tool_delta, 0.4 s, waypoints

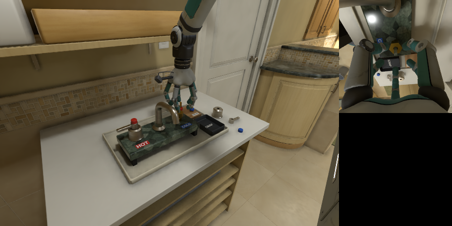R 48 316 621, 1 100 0, 44 0 90, 61, tips 0 -38 147, 37 -12 147, 23 31 147, -22 31 147, -37 -12 147. Base. Camera 469, 0 51 86, 100 0 0

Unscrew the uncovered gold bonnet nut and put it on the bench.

R505493522500500508501t500500500i501499500m500500500r499500500l500500500 B500500500
